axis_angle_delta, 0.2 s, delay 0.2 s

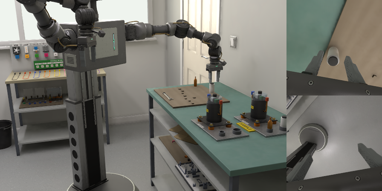R 389 -301 392, 0 0 -100, 50 -87 0, 110. L 421 737 106, 0 0 -100, -38 -93 0, 51. Base. Camera 1664 -1225 666, -68 68 -28, 72 70 -3

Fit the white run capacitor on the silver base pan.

right position: 0.0 -0.1 0.0
left position: -0.5 0.1 -0.8; rotation: 0.74 -0.52 -0.43 0.1
base: 0.0 0.0 0.0
